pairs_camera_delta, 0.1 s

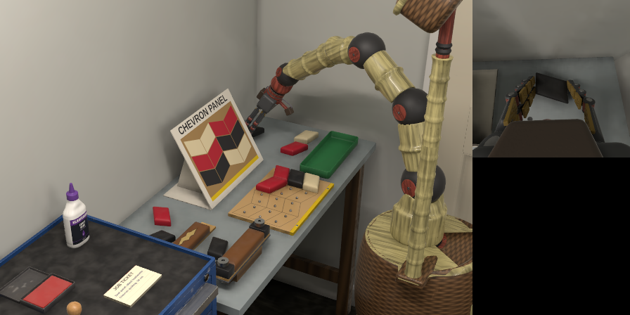R 56 -112 2727, -45 63 63, 48 -43 77, 73. Camera 1268, 0 -87 -49

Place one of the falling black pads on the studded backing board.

position x=+18 y=-15 z=-36 rotation rx=+0.4 ry=+0.1 rz=-0.2 grip=-11
